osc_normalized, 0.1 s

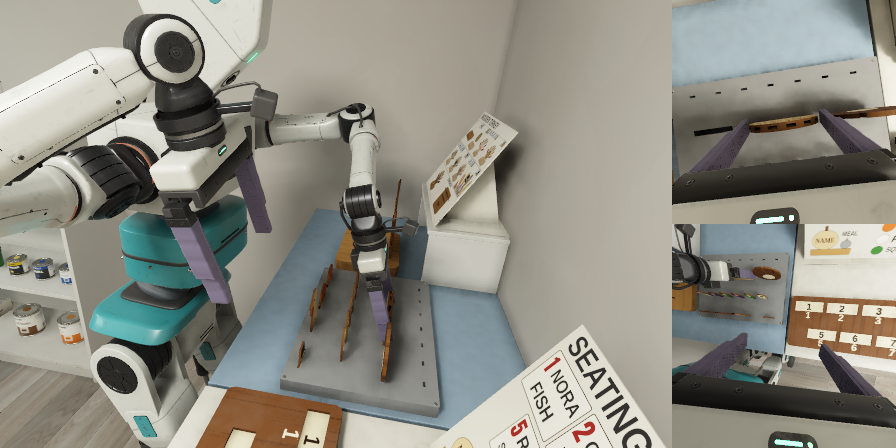R 314 -294 280, 17 25 -95, 3 -97 -25, 128. L 503 -10 35, 31 2 -95, 7 -100 0, 123. Base. Camera 529 -724 531, -19 90 -39, 97 24 7

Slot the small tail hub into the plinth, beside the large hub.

[0.000, 0.000, 0.000, 0.000, 0.000, 0.000, -1.00, 0.001, -0.001, -0.018, 0.000, 0.000, 0.000, -0.92, 0.000, 0.000, 0.000]
